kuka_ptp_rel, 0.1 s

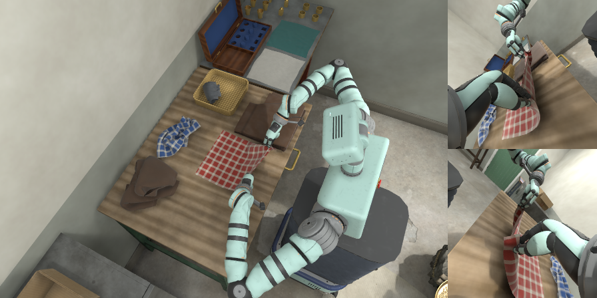R joints 62 78 -49 136 100 -47 10, 390 -102 930, 7 21 -98, 27 94 22, 0, tips 14 35 105, 18 45 106, 3 38 105. L joints 51 72 -36 136 101 -58 12, 391 106 931, 7 -21 -98, -28 93 -22, 0, tips 10 -33 105, 18 -42 105, 3 -44 107. Torso joints 184. Base. Camera 185 601 2148, 27 -43 -86, -89 -45 -5

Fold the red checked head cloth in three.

R: PTP_REL {A1 -0.58, A2 -0.12, A3 -0.60, A4 1.15, A5 -1.30, A6 -0.34, A7 0.48}
L: PTP_REL {A1 -0.97, A2 0.07, A3 -0.48, A4 1.11, A5 -1.14, A6 0.10, A7 0.19}
L: GRIP(0.1)
